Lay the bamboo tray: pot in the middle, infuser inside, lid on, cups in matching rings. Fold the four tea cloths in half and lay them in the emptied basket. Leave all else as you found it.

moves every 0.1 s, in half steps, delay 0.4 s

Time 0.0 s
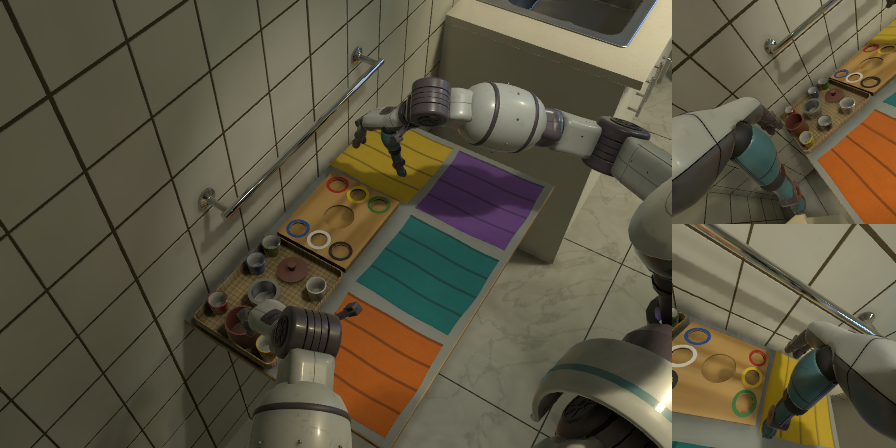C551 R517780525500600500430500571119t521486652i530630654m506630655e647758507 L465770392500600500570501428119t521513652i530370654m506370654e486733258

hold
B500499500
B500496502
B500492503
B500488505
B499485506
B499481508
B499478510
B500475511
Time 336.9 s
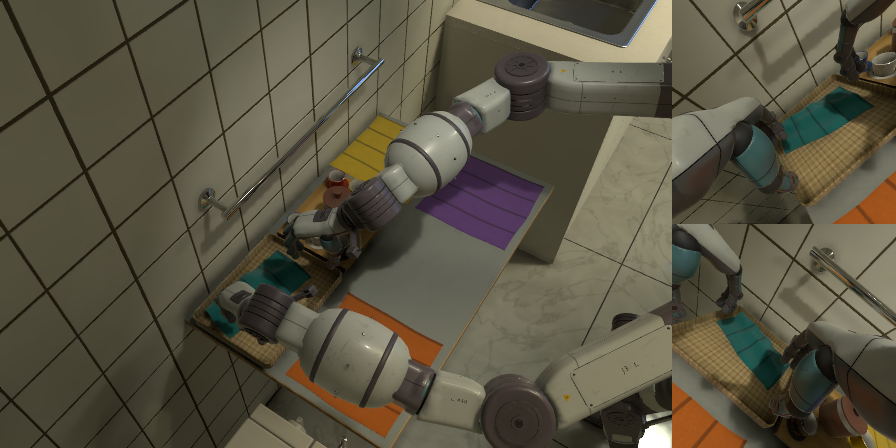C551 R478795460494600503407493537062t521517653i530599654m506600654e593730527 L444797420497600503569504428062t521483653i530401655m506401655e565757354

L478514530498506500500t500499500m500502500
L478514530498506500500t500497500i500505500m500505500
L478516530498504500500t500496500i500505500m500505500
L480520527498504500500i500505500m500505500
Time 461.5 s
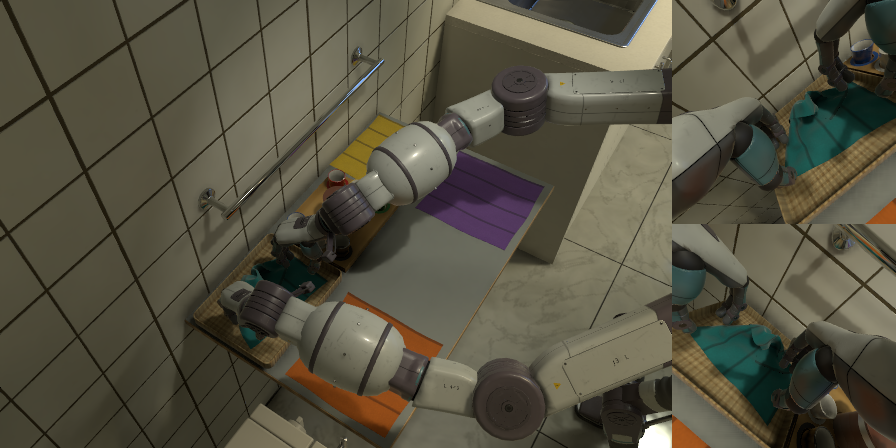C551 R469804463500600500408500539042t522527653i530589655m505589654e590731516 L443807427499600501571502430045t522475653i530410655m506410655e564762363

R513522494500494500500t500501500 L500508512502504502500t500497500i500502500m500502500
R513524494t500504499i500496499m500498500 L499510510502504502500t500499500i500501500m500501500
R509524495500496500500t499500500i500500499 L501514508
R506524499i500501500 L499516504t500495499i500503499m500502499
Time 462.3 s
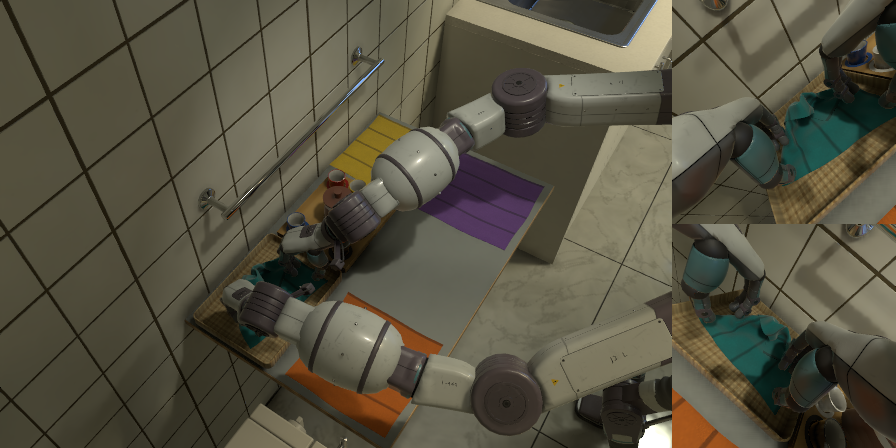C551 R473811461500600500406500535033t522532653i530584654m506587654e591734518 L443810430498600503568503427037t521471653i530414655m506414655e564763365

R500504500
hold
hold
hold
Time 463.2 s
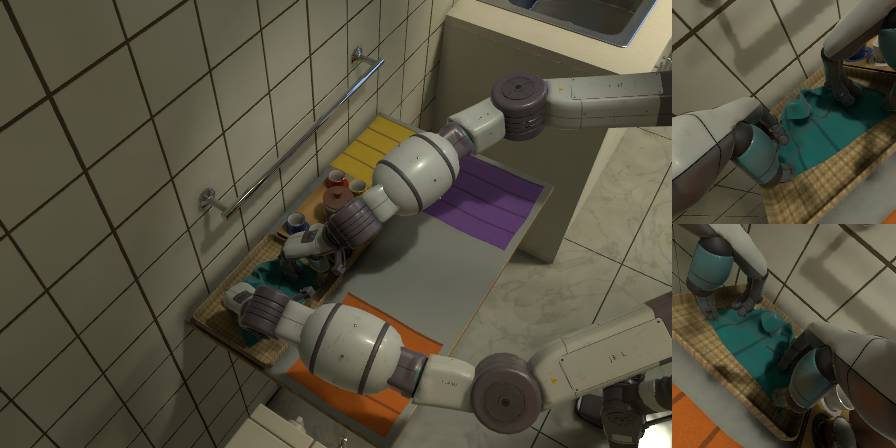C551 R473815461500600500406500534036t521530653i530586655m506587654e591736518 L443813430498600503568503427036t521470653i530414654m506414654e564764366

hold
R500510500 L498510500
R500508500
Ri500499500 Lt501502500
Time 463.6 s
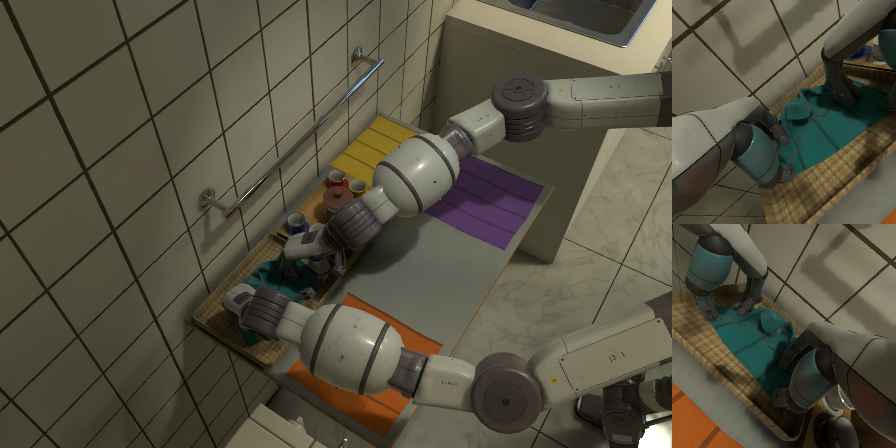C551 R473816461500600500406500534036t521530653i530586654m506587654e591737517 L443814430498600503568504427036t521470653i530414654m506414654e564764367

Rt501499501
L500508500
Lt500502501
R498506500 Lt500498500i500501500
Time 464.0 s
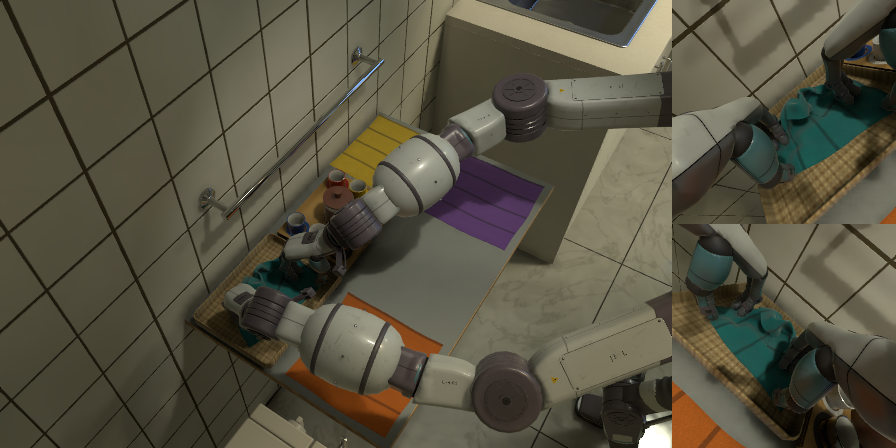C551 R473816461500600500406500534036t521530653i530587655m506587654e591737517 L443814430498600503568503427035t521470653i530414654m506414654e564764367

Lt501495500i500504500m500502500
Lt501494499i500504499
L498508500
Lt500498500i500501500m500501500
hold
Lt500501501i500499501
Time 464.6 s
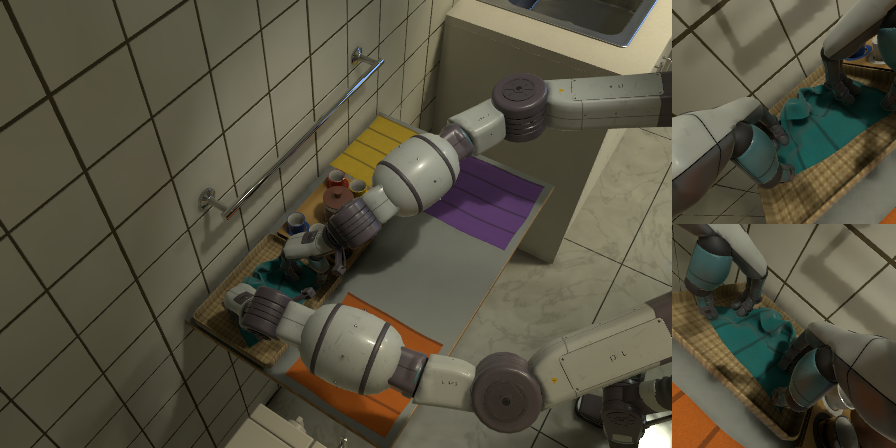C551 R473816461501600500406501534036t522530653i530586655m506587654e591737517 L443814430498600503568503427034t521469653i530415654m506414654e564764367

R500508500500500498500t500499500m500499500
L498508500498500500500t500502500i500499500
R500508498500500498500 L498508500498500498500t500503500i500499500m500499500
Li500498500
R500508500500500498500 L500508500t500504501
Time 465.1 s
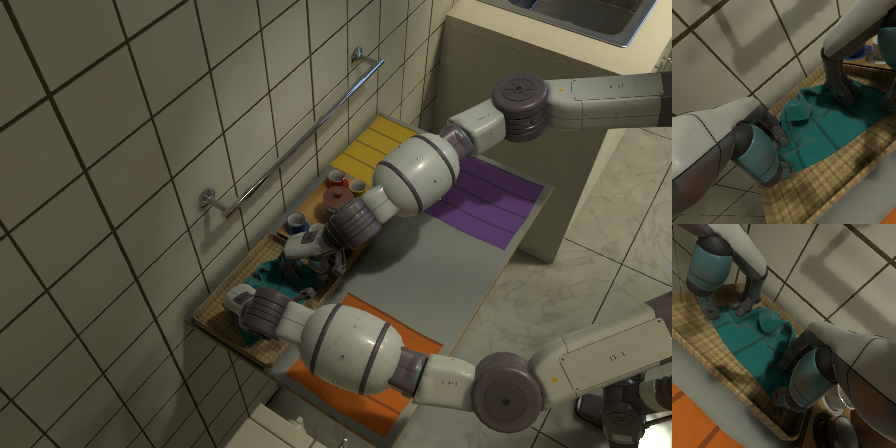C551 R473816461501600500406501534036t522530653i530586655m506587654e591737517 L443814430498600503568503427029t521466653i530417654m506416654e564764367

L500508500
R500510500 Lt500504501
L500510500t499505501
Lt499505501
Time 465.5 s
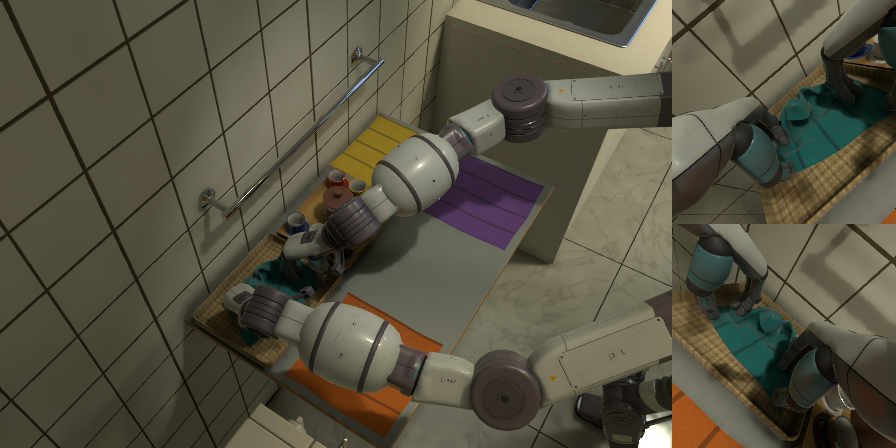C551 R473816461502600499406502534035t522530653i530586654m506586654e591737517 L443814430499600502568502427031t522466652i530415654m506415654e563764367

Rt499500500 Lt499506501
hold
Lt500507501
Rt500501500
hold
R500508498 L498510500498500498500t500506501
L498510500497500496500t500506501
R500510500i499500501
Lt500505501
Lt500503501m500499501
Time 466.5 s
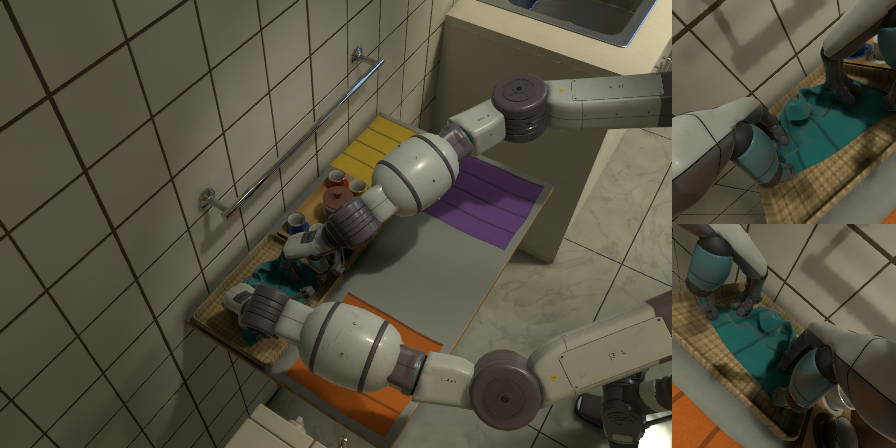C551 R473816461501600499406502534035t521530653i530586654m506586654e591737517 L443814430499600501568502427033t521469653i530415655m506415654e563764368

R500510500
Ri500501500 Lt501502501
Lt501501500
Ri501501500
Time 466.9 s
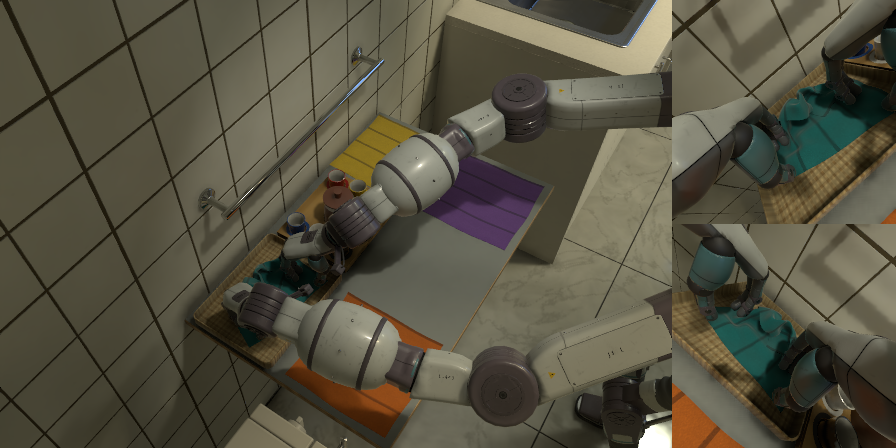C551 R473816461501600499406502534035t521530653i529585655m506586654e591737517 L443814430500600500568500427036t521472653i530415654m506415654e563763369

hold
Lt501500500m500499500
hold
Lt501499500
R500508498502500500500
Rt500502500i500498500m500498500 Lt501497500i500502500m500501500
R498510500t500504499i500497499m500499500 Lt501495499
Rt501508499i500494499m500498500 L498512502t501490498i500504499m500502499
Rt501512497i500492498m500497499 Lt501487497i500506498m500503499
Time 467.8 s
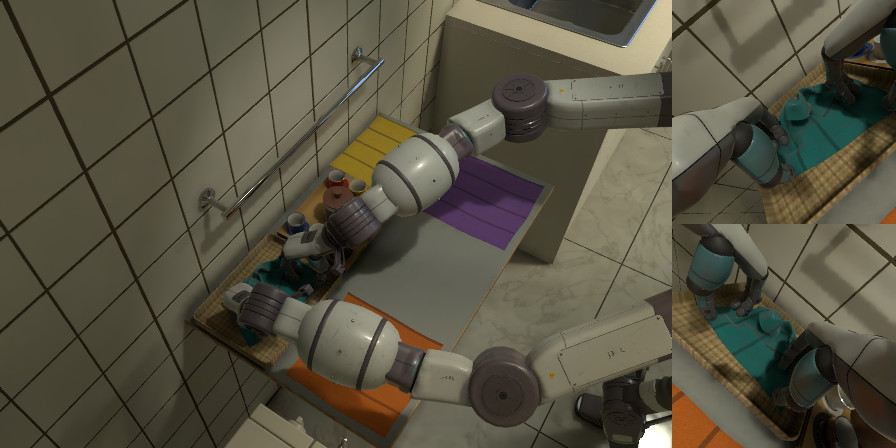C551 R473816461501600499406501534035t521530653i530585655m506586654e591737517 L443814430500600500568500427036t521471654i530415654m506415654e563763369

R498508500t501510498 L498510502i500505499
R496508501 Lm500502500
Rt500503500i500497500m500499500 L498508500t500498500i500502500
R498508500m500499500 L498508500t500499500i500502500m500501500
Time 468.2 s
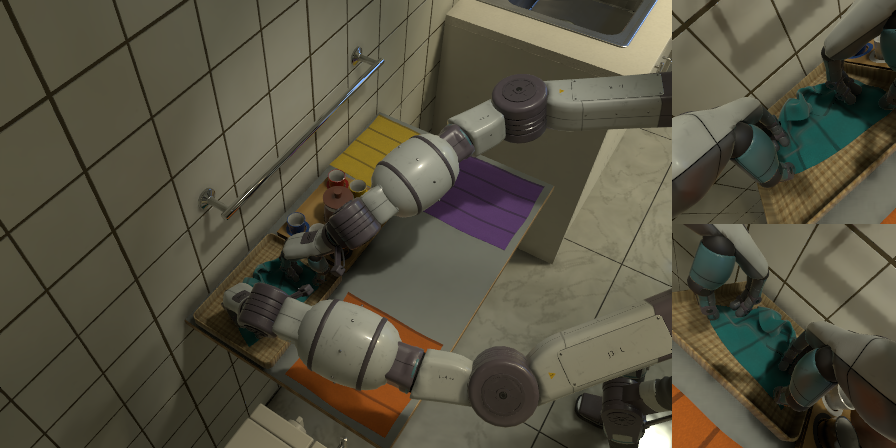C551 R473816461501600500406501534028t521535653i530582654m506584654e591737517 L443815430500600500568500427028t522465652i530417654m506417654e563763369

Rt500502500i500498500m500498500 L498510500t500498500i500502500m500502500
R498508500t500503500i500497500m500498500 L498510500i500502500
Rm500498500 L498510500t500498500i500502500m500502501
R498510500t500503499m500498500 L498510500t500498500i500502500
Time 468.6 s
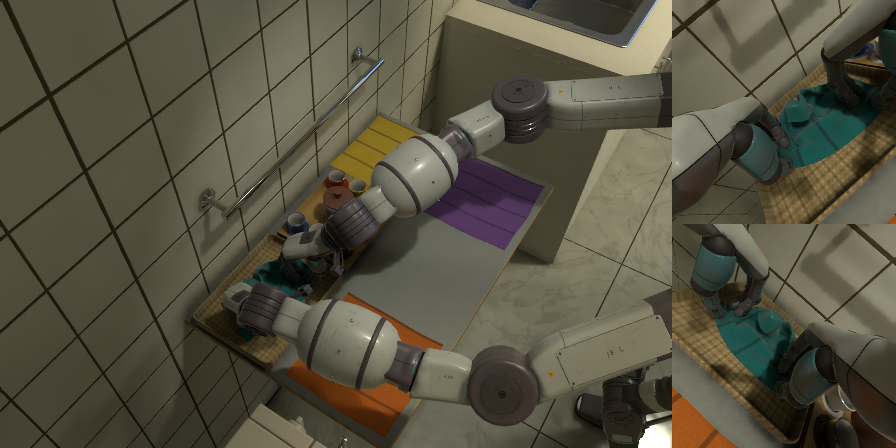C551 R472816462501600500406501535016t522543651i530577653m506581653e591737516 L442815431500600501568501427017t522458651i530422653m506419653e563763369

R498510500i500497499m500497500 L498510500t500498500i500502500m500501501
R498510498t500502499 L498510500t500498500i500502500m500502500
R498508498 L498510500t500498500i500502500
R498508500t500501500 Lt500498500i500502500
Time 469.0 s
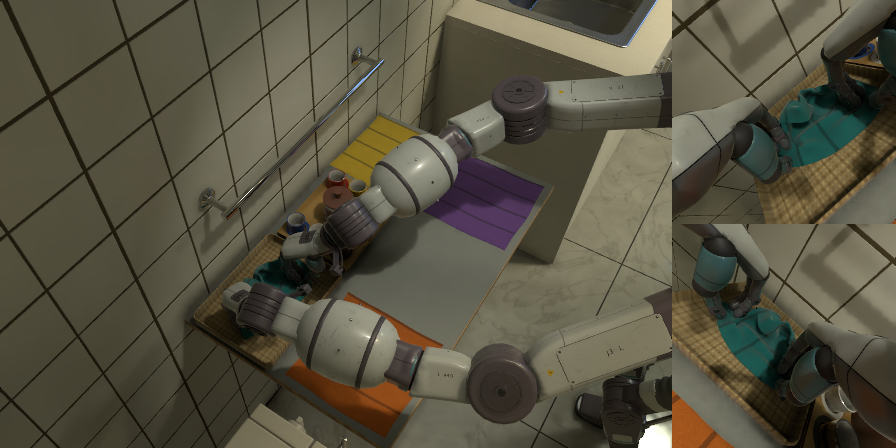C551 R472816462501600500406501535011t522546651i530575653m506579653e591737516 L442815431500600501568501427012t522456651i530424653m506422653e562763370

R498508500 L500510500t500498500m500501501
Ri500499500 L500512500t500498500i500502500m500502501
Lt500498499m500502500
Rt500501500 Lt500497499i500503499
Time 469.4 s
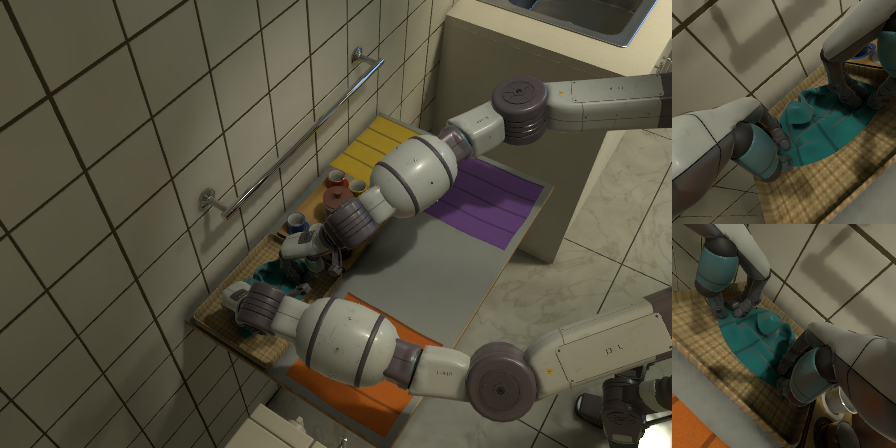C551 R471817462501600500406501535006t522547650i530573652m506576653e591737515 L441815432500600501568501427008t523454651i530427653m506424653e562762371

Ri500499500 L500512498498502498500m500501500
R500510500
Rt500501500i500498500m500499500 Li500502500
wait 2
Rt500501500
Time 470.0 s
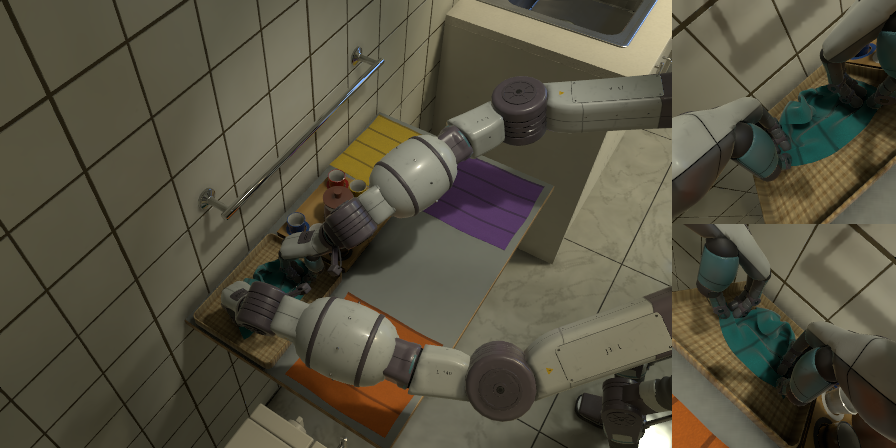C551 R471817462501600500406501534005t522548650i530572652m506576653e591737515 L441815432500600501568501427003t523451650i530428653m506427653e562762371

Lt500498500m500501500
Rt500503499i499497499m500499500 Lt500496499i500503499
R500508498 L500510498
L500508498t500496499i500504499m500501500
Rt500502500m500499500 Lm500501500
R500506500
